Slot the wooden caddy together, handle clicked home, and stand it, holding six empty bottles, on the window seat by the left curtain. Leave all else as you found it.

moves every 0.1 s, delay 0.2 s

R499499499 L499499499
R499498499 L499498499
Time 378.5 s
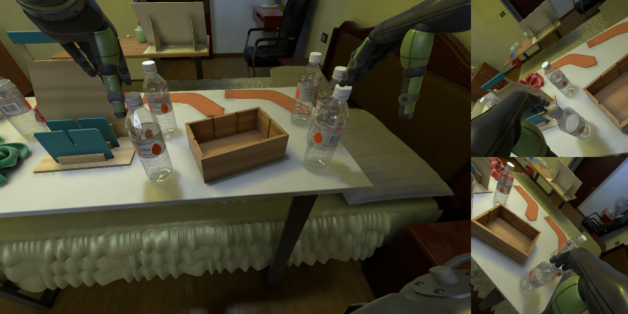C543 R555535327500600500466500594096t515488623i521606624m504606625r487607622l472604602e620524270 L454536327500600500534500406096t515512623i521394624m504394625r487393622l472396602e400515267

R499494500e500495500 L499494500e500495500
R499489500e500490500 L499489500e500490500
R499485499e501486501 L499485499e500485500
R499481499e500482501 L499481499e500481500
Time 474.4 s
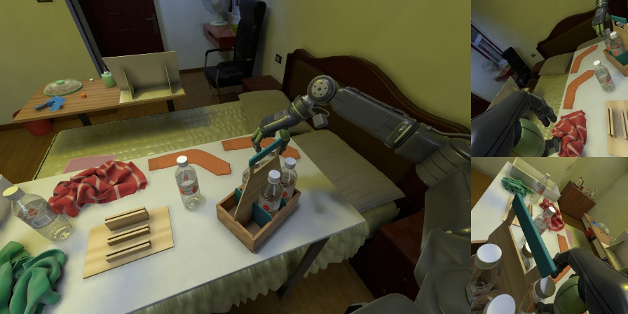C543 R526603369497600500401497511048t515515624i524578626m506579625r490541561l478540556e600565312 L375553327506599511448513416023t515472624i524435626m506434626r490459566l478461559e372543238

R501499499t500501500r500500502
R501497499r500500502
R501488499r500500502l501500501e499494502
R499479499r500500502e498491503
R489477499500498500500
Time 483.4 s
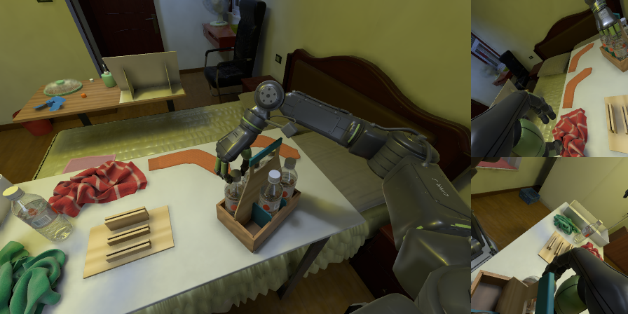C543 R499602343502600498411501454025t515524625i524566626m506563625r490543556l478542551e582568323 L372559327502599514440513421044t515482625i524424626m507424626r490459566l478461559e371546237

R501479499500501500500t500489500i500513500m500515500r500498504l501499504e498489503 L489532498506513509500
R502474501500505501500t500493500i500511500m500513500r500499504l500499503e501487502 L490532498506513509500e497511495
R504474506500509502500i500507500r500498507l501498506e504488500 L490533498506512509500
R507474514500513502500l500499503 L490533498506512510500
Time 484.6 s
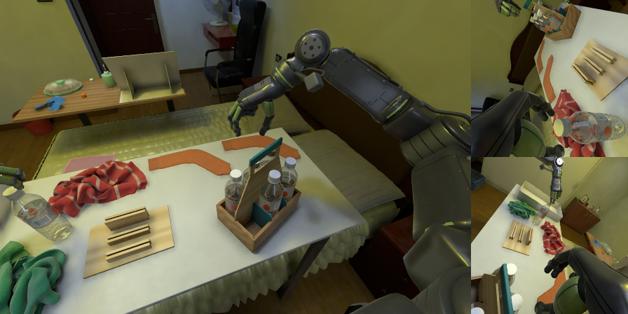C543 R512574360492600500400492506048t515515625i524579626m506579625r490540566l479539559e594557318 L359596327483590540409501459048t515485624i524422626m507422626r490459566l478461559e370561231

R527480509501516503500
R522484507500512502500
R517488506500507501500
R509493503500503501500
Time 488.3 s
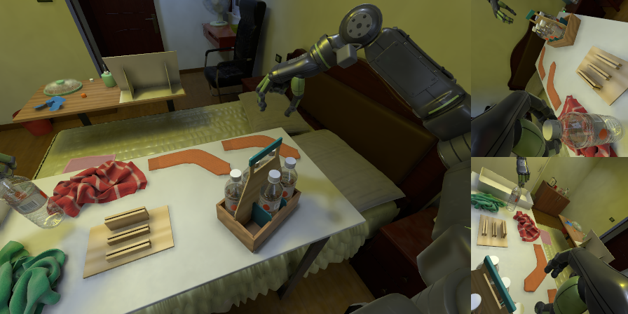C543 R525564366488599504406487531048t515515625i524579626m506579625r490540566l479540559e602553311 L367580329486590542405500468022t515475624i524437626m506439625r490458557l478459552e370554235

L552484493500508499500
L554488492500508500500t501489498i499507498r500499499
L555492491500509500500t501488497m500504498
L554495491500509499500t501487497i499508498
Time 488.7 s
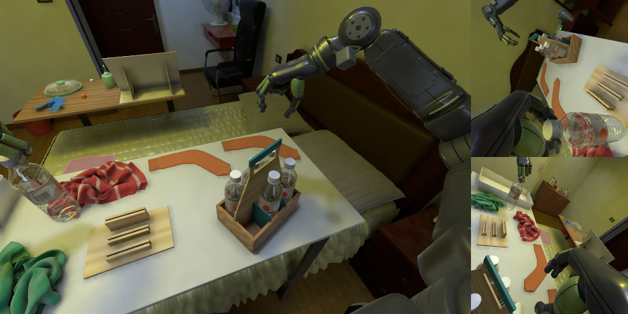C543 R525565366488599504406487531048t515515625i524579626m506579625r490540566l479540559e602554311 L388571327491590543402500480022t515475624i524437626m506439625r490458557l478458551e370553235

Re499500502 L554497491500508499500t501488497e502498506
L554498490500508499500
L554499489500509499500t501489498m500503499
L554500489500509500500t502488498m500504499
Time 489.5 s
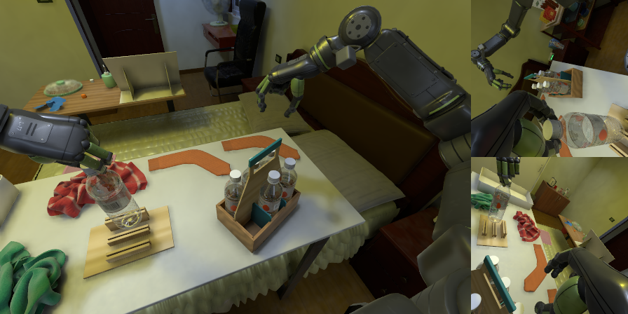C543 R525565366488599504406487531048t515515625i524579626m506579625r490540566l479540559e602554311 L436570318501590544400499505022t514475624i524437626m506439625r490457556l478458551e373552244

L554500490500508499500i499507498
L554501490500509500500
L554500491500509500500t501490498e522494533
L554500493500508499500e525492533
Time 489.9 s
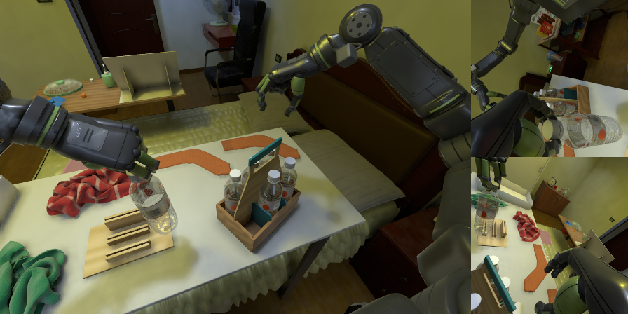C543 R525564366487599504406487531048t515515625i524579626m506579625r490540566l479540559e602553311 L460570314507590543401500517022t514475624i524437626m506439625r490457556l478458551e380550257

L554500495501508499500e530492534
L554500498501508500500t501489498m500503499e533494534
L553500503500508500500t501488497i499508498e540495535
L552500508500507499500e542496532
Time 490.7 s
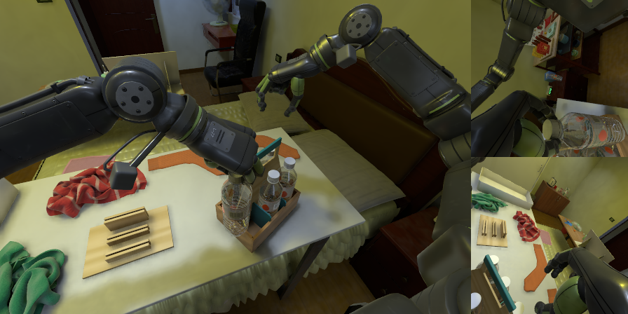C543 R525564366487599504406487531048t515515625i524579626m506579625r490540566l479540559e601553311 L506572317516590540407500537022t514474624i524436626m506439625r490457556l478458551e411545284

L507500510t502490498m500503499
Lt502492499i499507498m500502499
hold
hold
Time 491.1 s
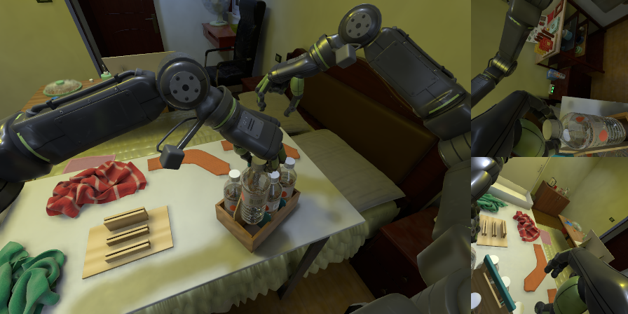C543 R525564365487599504406487531048t515515625i524579626m506579625r490540566l479540559e601553311 L513573324516590540407500537022t514474624i524437626m506439625r490457556l478458551e417546287

L499499499t501491498
hold
hold
hold
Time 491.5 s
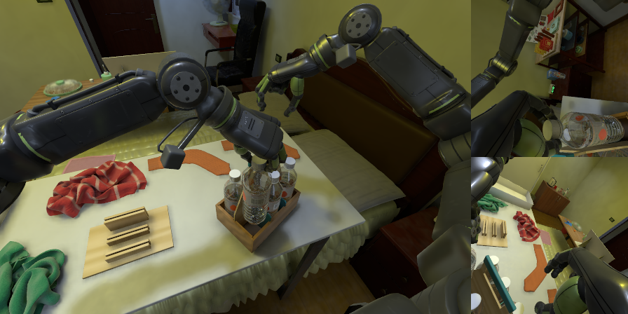C543 R525564365487599504406487531048t515515625i524579626m506579625r490540566l479540559e601553311 L513572324516590540407500536022t514475624i524437626m506439625r490457556l478458551e417546287

L500504502498501501500
L501510507496501502500
L501517507
L499521504499500500500e501510501
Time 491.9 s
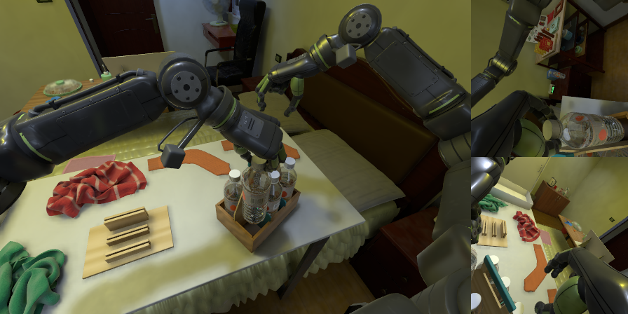C543 R525564365487599504406487531048t515515625i524579626m506579625r490540566l479540559e601553311 L513574325515591538407500537022t514475624i524437626m506439625r490457556l478458551e419547288

L498524501
L498527498
L499534497
L499539498
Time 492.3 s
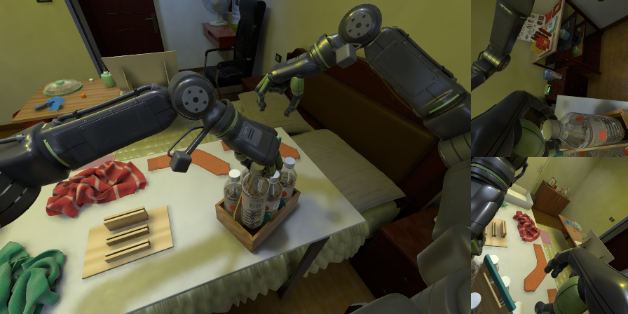C543 R525564365487599504406487531048t515515625i524579626m506579625r490540566l479540559e601553311 L513584327515592536407500537022t514475624i524437626m506439625r490457556l478458551e418552288

L500534499
L500525499e500511499
L499513498e501504500
hold
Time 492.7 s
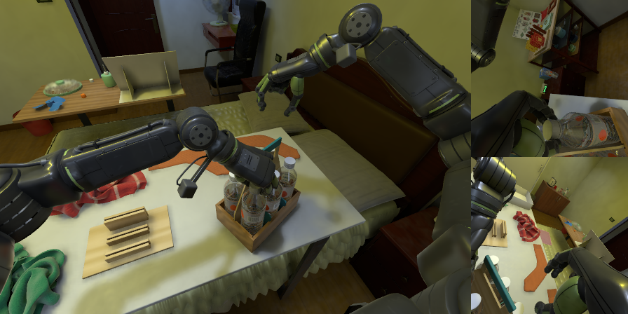C543 R525564365487599504406487531048t515515625i524579626m506579625r490540566l479540559e601553311 L514599327515592536407501537022t514475624i524437626m506439625r490457556l478458551e418560288

hold
hold
hold
hold
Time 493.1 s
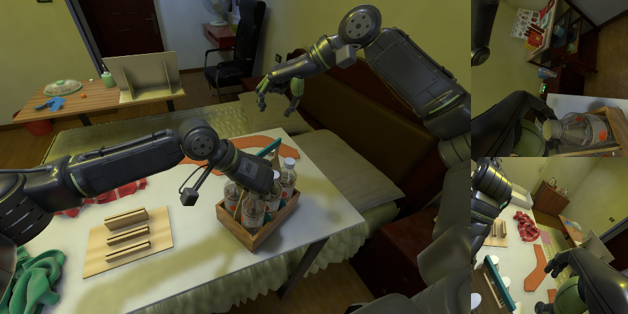C543 R525564365487599504406487531048t515515625i524579626m506579625r490540566l479540559e601553311 L513602327515592536407501537022t514475624i524437626m506439625r490457556l478458551e417561287

L499499499
L498500499
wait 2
Lt502489498i498507498m500502500
hold
Rt500499500i500501500
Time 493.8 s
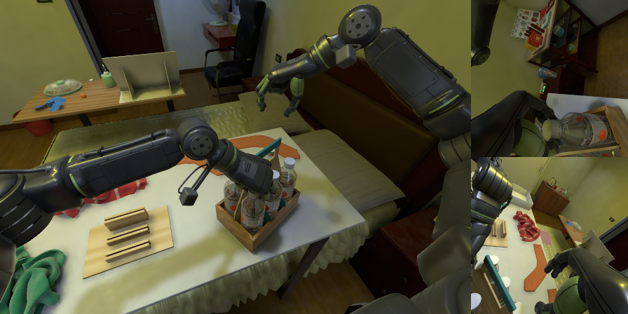C543 R525564365487599504406487531048t515515625i524579626m506579625r490540566l479540559e601553311 L513602327515592536407501537022t514475624i524437626m506439625r490457556l478458551e417561287

Rt500493501i499508501m500504501r500500503l500499501 Li499508498
Rt500484501i498518501m499513502r499501525l501497515
Rt500477499i497520500m498522501r496527551l499509538
Rt501480497i498518497m498522499r496552551l495541547
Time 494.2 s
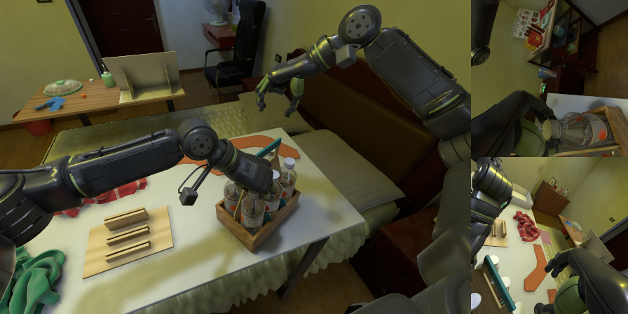C543 R525564365487599504406487531062t515508626i523588627m506584626r490539573l479537563e601553311 L513602327515592536407501537022t514474624i524437626m506439626r490457556l478458551e417561287

Rm499515498r498563528l491562529
Rr501536507l494552506
Rr501518498l499525494
Rt500499500r500508498l500511494
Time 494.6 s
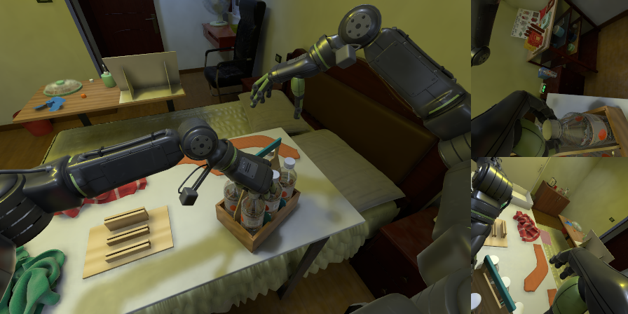C543 R525564365487599504406487531096t515489623i521605624m504606625r487599623l472593608e601553311 L513602327515592536407501537022t514474624i524437626m506439626r490457556l478458551e417561287

Lm500503499
Lt503488497i499509497
hold
hold
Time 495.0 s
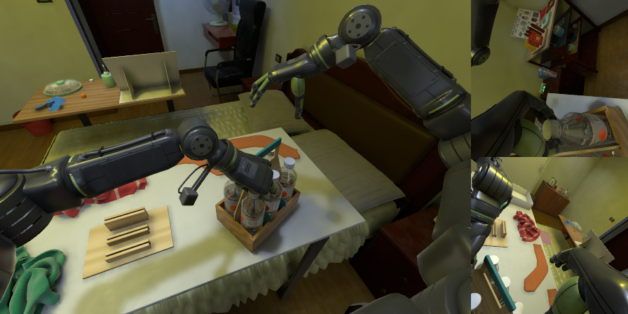C543 R525564365487599504406487531096t515488623i521606624m504606625r487607621l472604602e601553311 L513602327515592536407501537022t515474624i524437626m506439625r490457556l478458551e417561287

Lt502488497
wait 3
R498502493500504499500t500508501i500494501m500495500r500494500l500497502 Lt501490498i498507498m500502499
R496505488500508498500t500518501i500484501m500487500r500487500l501491505 Lt501496499i499503499m500501499
R495506485499509498500i500485501m500487500r500487500 Lt500501500i500499500m500499500
R495506485498509498500t500514500i500488500m500487500r500487500 L499497498t500503500i501497500m500497500
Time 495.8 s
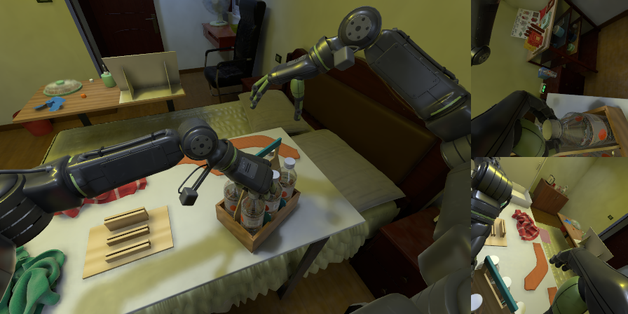C543 R524566363489599504408488537088t515496624i521598625m504601625r487600621l472601604e603553310 L513602327515592536407501537022t514474624i524437626m506439625r490457556l478458551e417561287

R495507485499509497500t500514500i500488500m500488500r500487500l500492503 L499489499t500505500i500495500m500495500
R495507485499509497500t500514500i500488500m500488500r500487500l500482503 L498479499500499500500t501513500i500484500m500481500r500500503l500500502
R495507485499510498500t500512500i500488500m500488500r500488500l500482502 L490476498499496499500t501511500i499487500m500485500r500501504l501502505
R495507485498510498500t500503500i500495500m500488500r500489500l500487500 L478478497498493498500t501504500i500492500r500504505l500501503
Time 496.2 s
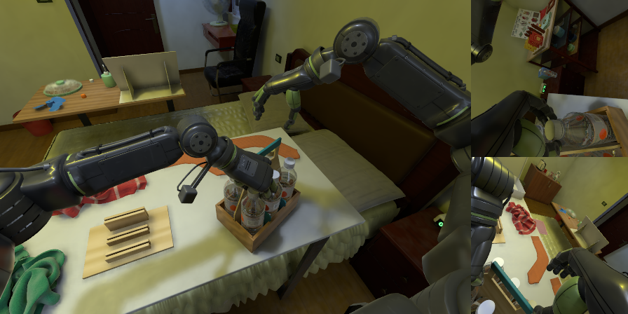C543 R523569357493600504413492549052t515515624i521581625m504584625r487583621l472588609e605553308 L513598327515592536407500537036t514481624i524430626m506431625r490457557l478458552e417559287

R494507484498509497500t500501500i500495500m500495500r500495500l500497500 L464481496497488498500t500499500r500502505l501502505
R494507485499509497500t500501500i500496500m500495500r500496500l500498500 L454483495496485497500r500499504e461491479
R495507485499509498500t500502500i500497500 L450485495495484497500r500499503e460492475
R496507485499509498500t500501500m500499500 L449486495495484497500r500500502l500500502e462494473
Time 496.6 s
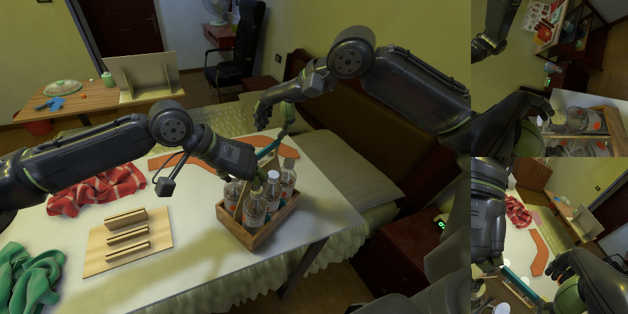C543 R521573351497600502421496562039t515519624i521573625m504574625r487574621l472576609e606553307 L498589326512593535402505521049t515485624i524421626m506421625r490460563l479461557e404555281

R497506487499508498500t500506499i500496499m500498499 L450486495495484497500e465497471
R497504489499507498500t500501500i500499500m499500500 L450486495496484497500r500501501l500500501e466497468
R498502493t500505500i500497500m500498500 L450487495496484497500e470494467
Rt500498501i500502501m500500501 L449486495495484497500r500500501
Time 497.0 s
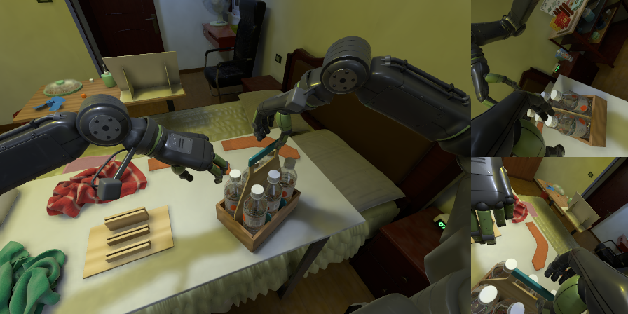C543 R520576346500600501430499571032t515523624i521570625m504571625r487572621l472575609e606553307 L477584325509595531401510496049t515485624i524421626m506421625r490460565l478461559e388553268

Ri500502500 L449487494495484497500
R499497499500500500500m500501500 L449486495496484497500
L449487495495484497500
L449486495495483497500e484495467
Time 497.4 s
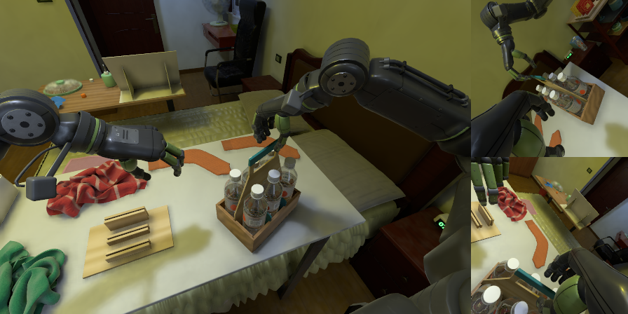C543 R520576346500600501430500572034t515522625i521572625m504571625r487572621l472575609e606553308 L455578323506596526405514471049t515485624i524421626m506421625r490460566l478461559e377551253

R500499499 L449487495495483497500e487494469
L449486495495484497500e489495470
L450487494495484497500e492496474
L450486495496484498500
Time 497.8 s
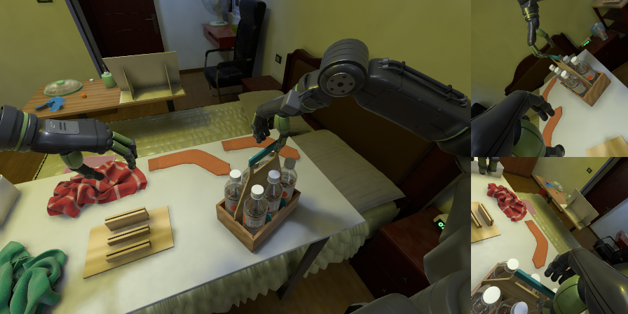C543 R520576346500600501430500572035t515522625i521572625m504572625r487572621l472575609e606553308 L432573321506598520416516447049t515485624i524421626m506421625r490460566l478461559e371550238

L449486495496484498500
L450486495495484497500
L452487495495484497500
L455488495496485498500
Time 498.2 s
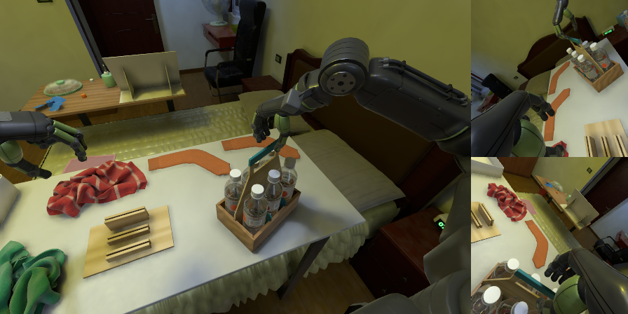C543 R520576346500600501430500572035t515522625i521572625m504572625r487572621l472575609e606553308 L407566319506599514435515425049t515485624i524421626m506421625r490460566l478461559e369549229

L465490495497489498500
L476493496498492499500e500494496
Re499497500 L488496498499496500500
hold
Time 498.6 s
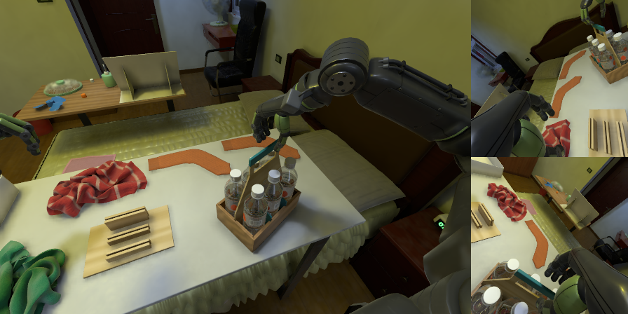C543 R520575346500600501430500572035t515522625i521572625m504572625r487572621l472575609e606553308 L394563318507599511447513416049t515485624i524421626m506421625r490460566l478461559e368547224

hold
hold
hold
hold
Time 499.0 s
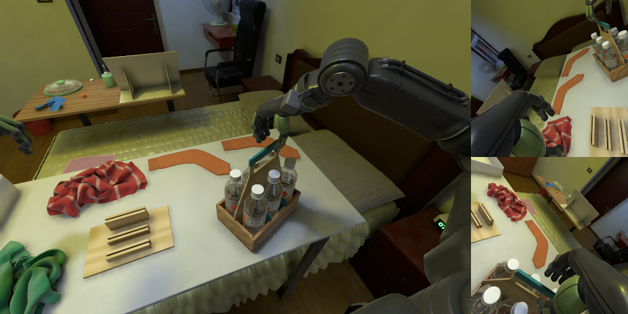C543 R520576346501600501430500572035t515522625i521572625m504572625r487572621l472575609e606552308 L393563318507599511448513416049t515485624i524421626m506421625r490460566l478461559e368546224

R500500498
L502498499
hold
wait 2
R498500505t500506500i500495500m500495500r500495500l500495500
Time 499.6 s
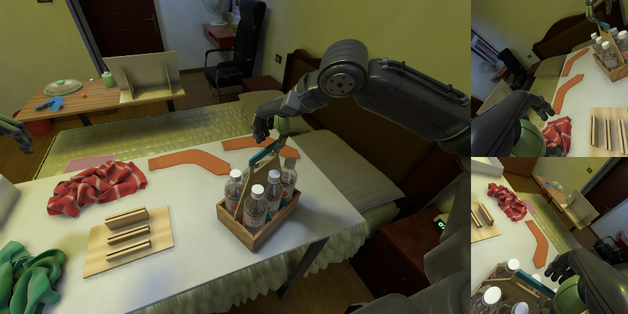C543 R520576346500600501430500572035t515522625i521572625m504572625r487572621l472575609e606553308 L394563318507599511448513416049t515485624i524421626m506421625r490460566l478461559e368546224

R496503509499500500500
R496514507t500506500i500495500m500495500r500495500l500495500
R499523502t500505500i500495500m500495500r500495500l500495500
R501528499t500505500i500495500m500495500r500495500l500495500
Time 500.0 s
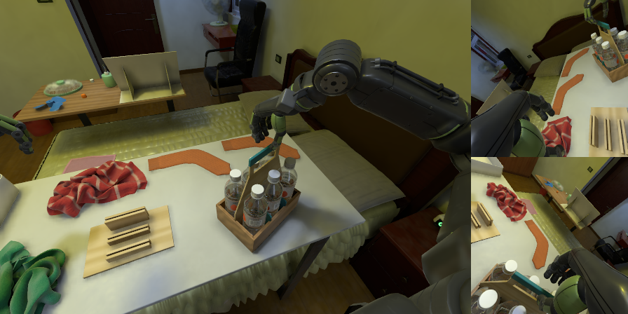C543 R518579349501600499430501572025t515527625i521567625m504567625r487567621l472570609e605554309 L394563318507599511448513416049t515485624i524421626m506421625r490460566l478461559e368546224

R502528498t500505500i500495500m500495500r500495500l500495500
R501520498t499505500i500495500m500495500r500495500l500495500
R500511499t499505500i500495500m500495500r500495500l500495500
R500505499t500505500i500495500m500495500r500495500l501495500
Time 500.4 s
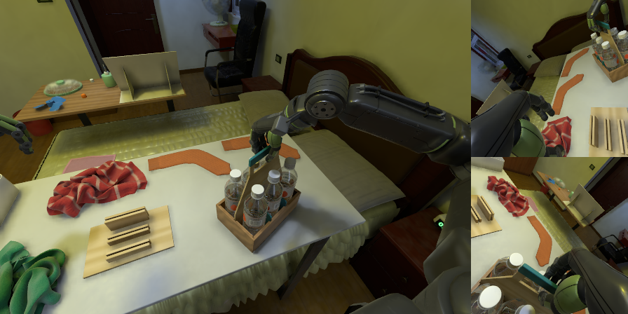C543 R518590349501600500430501572013t515533625i521561625m504561625r487561621l472564609e606557307 L394563318507599511448513416049t515485624i524421626m506421625r490460566l478461559e368546224

Rt500505500i500495500m500495500r500495500l501494500
Rt500505500i500495500m500495500r500495500l500495500
Rt500505500i500494500m500495500r500495500l500495500
Rt500505498i500497499m500499499r500494500l500495500
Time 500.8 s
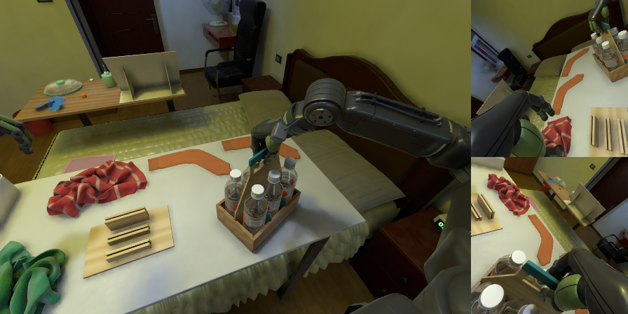C543 R518592349501600500430501572000t515539625i521554626m504554625r487554622l472556609e607558307 L394563318507599511448513416049t515485624i524421626m506421625r490460566l478461559e368546224

Rt502517493i499492496m500497498l500495500
Rt504530484i499486492m500494496
Rt505533482i499483492m501492496
R500498500t506535478i498480490m501492496l501498499
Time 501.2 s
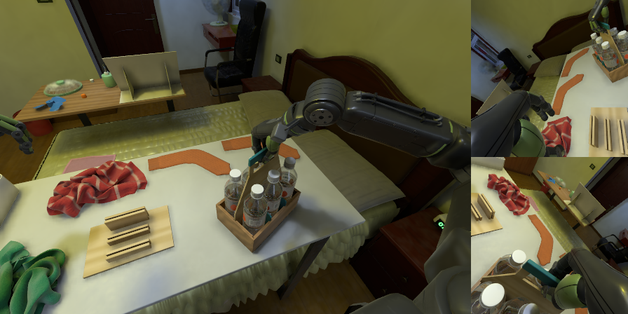C543 R518592349501600500430501572000t515545623i522552624m504551624r487549622l472552610e606558307 L394563318507599511448513416049t515485624i524421626m506421625r490460566l478461559e368546224

R500496500
R501486499i500478489l501497499
R501475499 L501499498
R502465501
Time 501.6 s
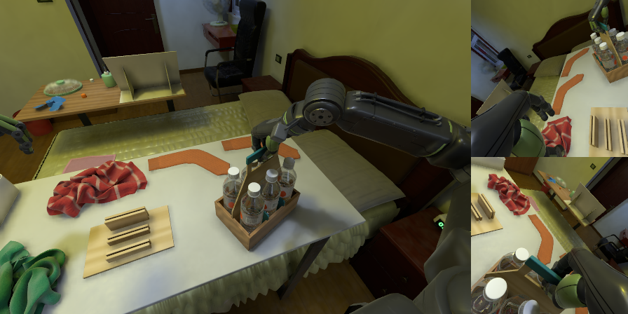C543 R518591349501600499430501571000t514548621i521553625m505551624r487549622l471552610e606557307 L394563318507599510448512416049t515485624i524421626m506421625r490460566l478461559e368546224

R503459502501500501500t506531480
R505454505505500505500
R508455507509500508500i497479489l502498499e509491491
R509463506510500510500e513493486
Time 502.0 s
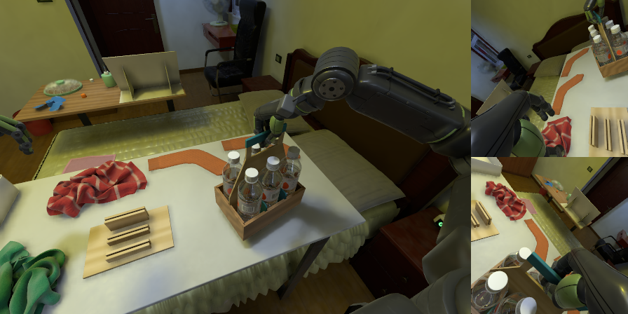C543 R520575350497600502430496572000t515548621i522553625m505550624r487549622l472551609e606554308 L394563317507599511448513416049t515485624i524421626m506421625r490460566l478461559e368546223

R507473503510500509500
R504485500506500506500
hold
Rl502498499
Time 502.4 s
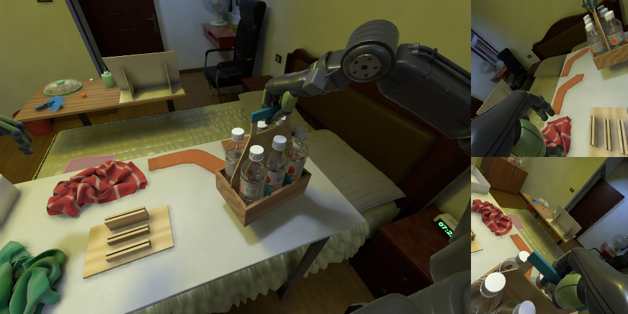C543 R522563353485598515432479570000t515548621i522553625m505550624r487549622l473550609e610552302 L394563317507599511448513416049t515485624i524421626m506421625r490460566l478461559e368546224

hold
hold
hold
hold
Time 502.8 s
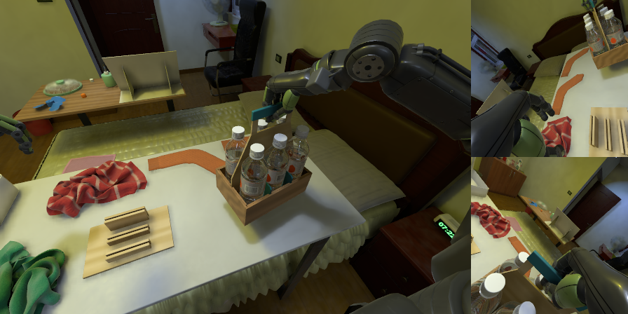C543 R522564353485598515432479570000t515548621i522553625m505550624r487549622l473550609e611552302 L394563317507599510448512416049t515485624i524421626m506421625r490460566l478461559e368546224

hold
Rl502499499
hold
hold
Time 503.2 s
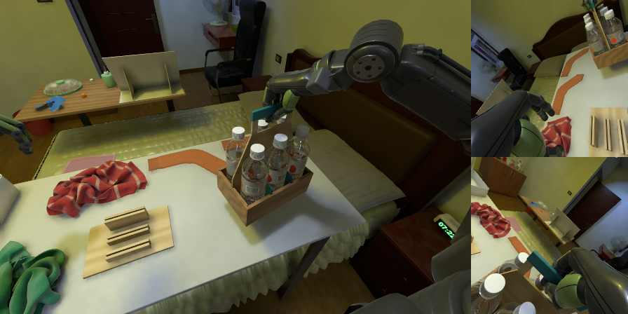C543 R522564353485598515432479570000t515548621i522553625m505550624r487549622l473550609e611552302 L394563317507599511448513416049t515485624i524421626m506421625r490460566l478461559e368546224

Rl501500500
hold
hold
hold
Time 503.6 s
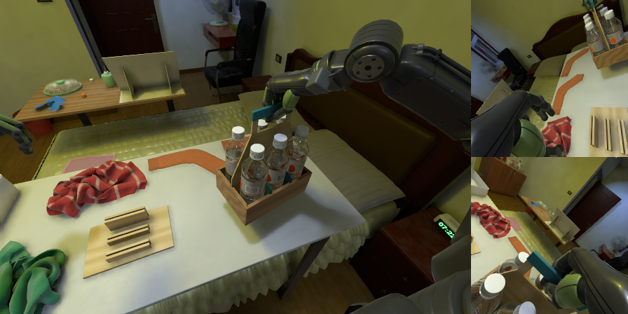C543 R522564353485598515432479570000t515548621i522553625m505550624r487549622l474552609e611552302 L394563317507599511448513416049t515485624i524421626m506421625r490460566l478461559e368546224

hold
hold
Rl502498499
hold
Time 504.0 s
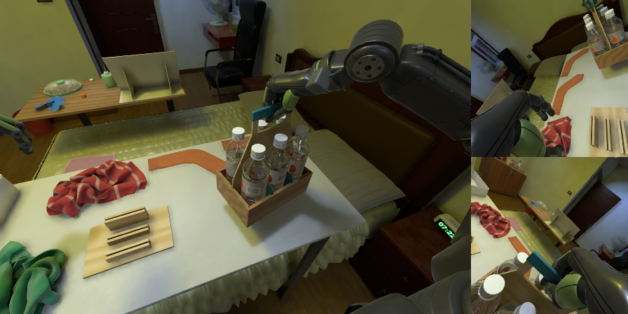C543 R522564353485598515432479570000t515548621i522553625m505550624r487549622l474552609e611552302 L394563317507599511448513416049t515485624i524421626m506421625r490460566l478461559e368546224

hold
Rl501499499
hold
hold
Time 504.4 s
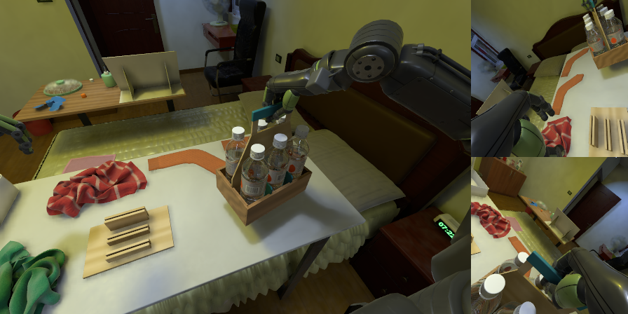C543 R522564353485598515432479570000t515548621i522553625m505550624r487549622l474552609e611552302 L394563317507599511448513416049t515485624i524421626m506421625r490460566l478461559e368546224

Rl501500500 B497502495
B490506485
R500496497 B481512472
B473518460
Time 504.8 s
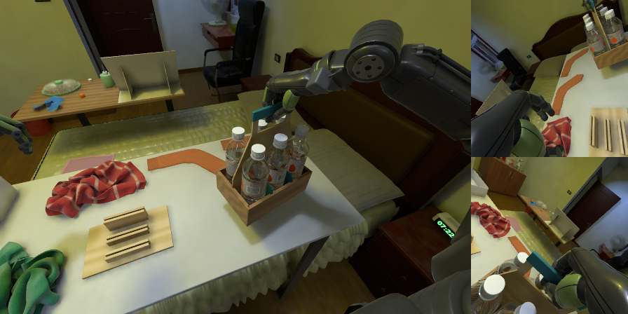C543 R522564353485598515432479570000t515549621i522553625m505550624r487549622l474553609e611552301 L394563317507599510448512416049t515485624i524421626m506421625r490460566l478461559e368546222

B466523448
B461526440
Rl501498499 B456530433
B453533428
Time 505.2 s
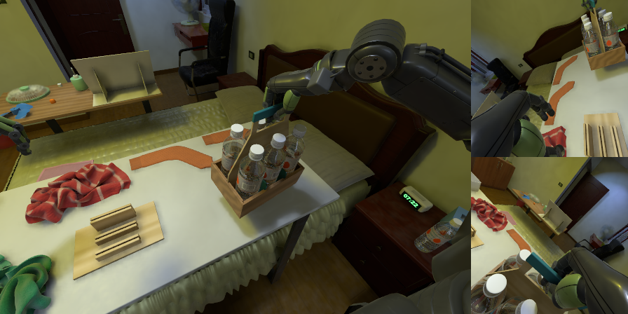C543 R522563352485598515432478570000t515548621i522553625m505550624r487549622l474553609e611551301 L394562316507599511448513416049t515485624i524421626m506421625r490460566l478461559e368546222

B452534425
Rl501499499 B452534425
B453533426
B456531430
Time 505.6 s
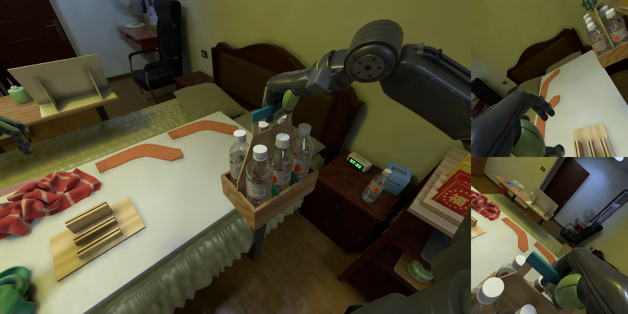C543 R522564353485598515432479570000t515548621i522553625m505550624r487549622l474553608e610552302 L393562317507599510448512416049t515485624i524421626m506421625r490460566l478461559e368546224

Rl501500500 B459528436
B464525444
B470520454
B477515465
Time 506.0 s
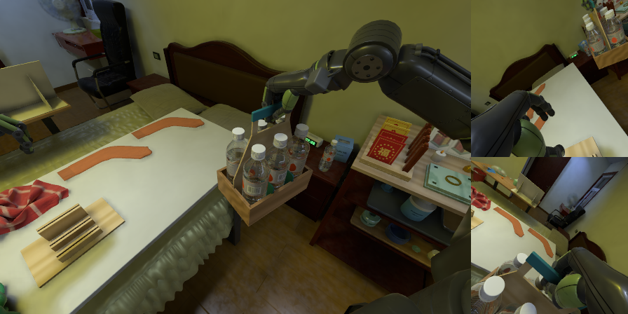C543 R521564354485598515432478570000t515548621i522553625m505550624r487549622l474554609e609552307 L393563318507599511448513416049t515485624i524421626m506421625r490460566l478461559e368546225

B486509478
B494503491
B499500496
Ri497480490 B501500492
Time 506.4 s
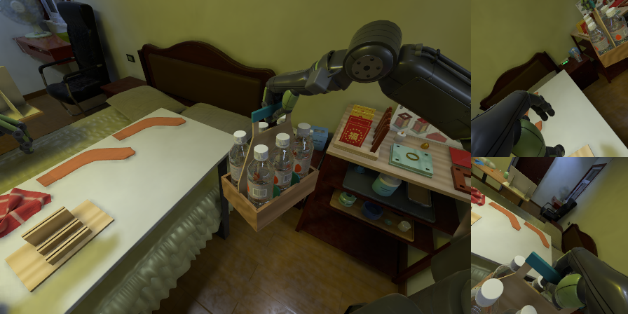C543 R522563354485598515432478570000t515548621i522553625m505550624r487549622l474554609e611552304 L394563318507599511448513416049t515485624i524421626m506421625r490460566l478461559e368546226

B501500484
B500500477
B499500471
B499500464
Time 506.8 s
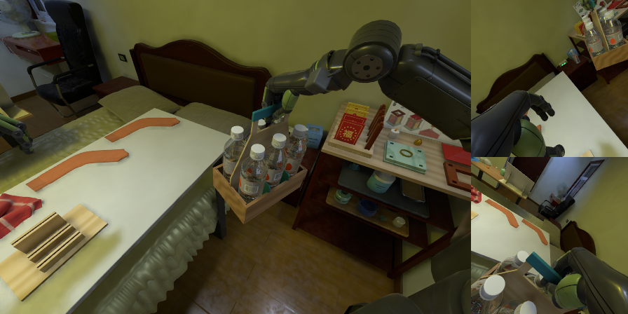C543 R522564353485598515432479570000t515548621i522553625m505550624r487549622l474554609e611552302 L394563317507599510448512416049t515485624i524421626m506421625r490460566l478461559e368546223

B500500458
B500500452
B500500446
B500500441
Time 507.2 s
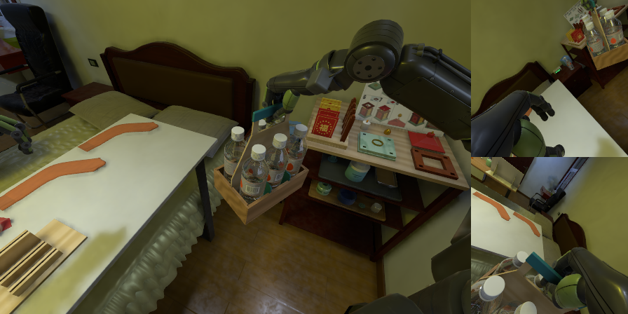C543 R522564353485598515432479570000t515548621i522553625m505550624r487549622l474554609e611552302 L394563318507599511448513416049t515485624i524421626m506421625r490460566l478461559e368546224

B500500436
B500500432
B500500429
B500500424
